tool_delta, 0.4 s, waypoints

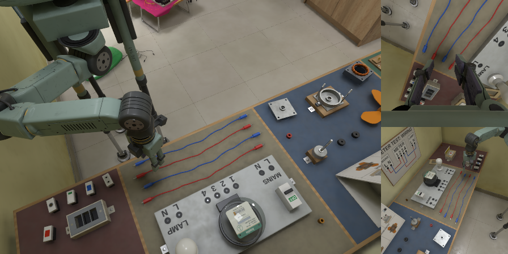R -148 681 286, -5 100 -4, 81 2 -58, 48. Base. Camera 836, -3 86 50, 100 4 0

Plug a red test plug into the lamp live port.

R444527555502498534482 B500500500
